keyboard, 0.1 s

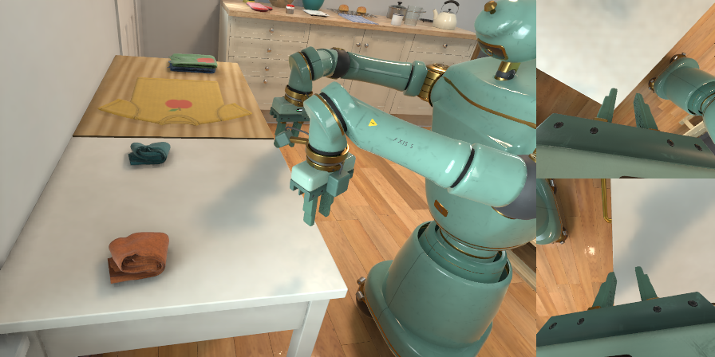R 97 423 851, -10 100 2, -88 -8 -46, 34. L 141 398 516, 9 99 8, 77 -12 63, 30. Base. Camera 1280, 7 54 84, 99 -12 0

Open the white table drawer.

R> d13 f8 s14 k1 e2 j3
